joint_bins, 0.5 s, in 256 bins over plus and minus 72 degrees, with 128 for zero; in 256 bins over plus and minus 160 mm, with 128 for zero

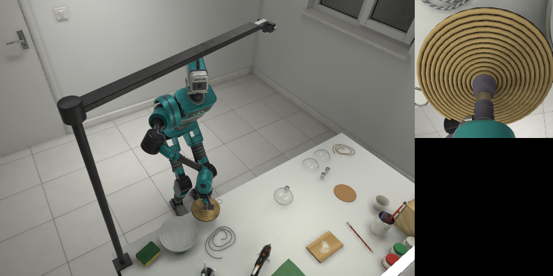R joints -41 141 52 94 98 -59 -128, 572 -241 84, 14 0 -99, -5 -100 0, 0. Torso joints 357. Camera 1268 -740 1334, -60 42 -68, 55 84 3

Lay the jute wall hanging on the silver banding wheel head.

128 127 128 128 128 128 127 0 128
